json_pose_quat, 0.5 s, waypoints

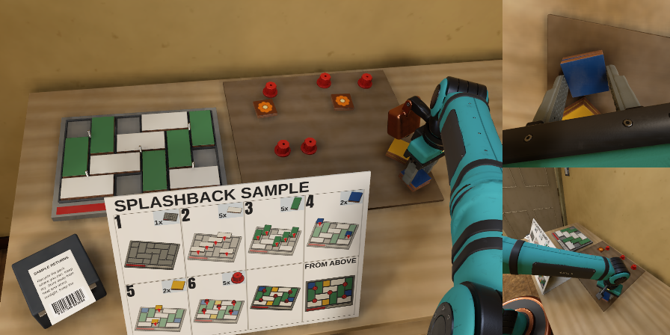R 566 -370 38, 0 0 -100, -25 97 0, 49. Base. Camera 111 231 884, 54 -24 -81, -32 -95 6
{"arm": {"position": [0.566, -0.370, 0.038], "rotation": [0.001, 0.124, -0.992, -0.001], "gripper": 0.049}, "base": [0.000, 0.000, 0.000]}

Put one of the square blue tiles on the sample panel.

{"arm": {"position": [0.566, -0.370, 0.068], "gripper": 0.040}}
